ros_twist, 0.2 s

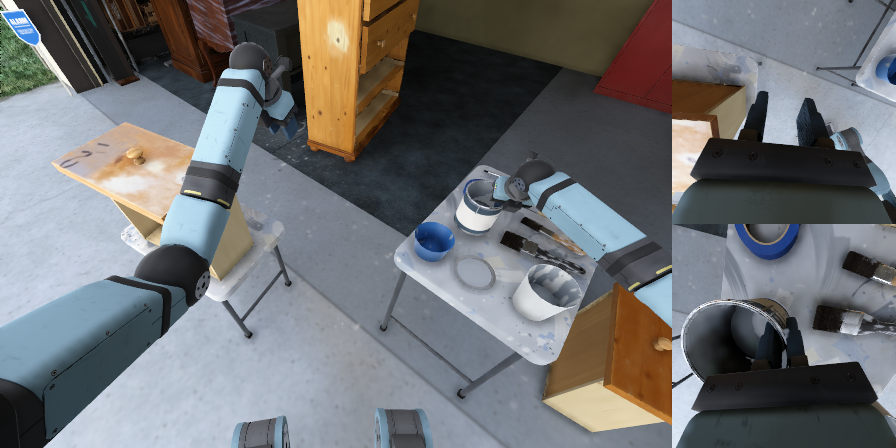R 682 -503 760, 42 -17 -89, -37 -93 0, 10. L 782 80 951, 29 -21 -93, -58 -82 0, 38. Camera 145 -5 1339, 64 -4 -76, -7 -100 0

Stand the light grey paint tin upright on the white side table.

right_twist: {linear: {x: 0.003, y: -0.026, z: -0.119}, angular: {x: 0.00, y: 0.00, z: 0.00}}
right_gripper: {position: 0.000}
left_twist: {linear: {x: 0.000, y: 0.000, z: 0.000}, angular: {x: 0.00, y: 0.00, z: 0.00}}
left_gripper: {position: 0.038}
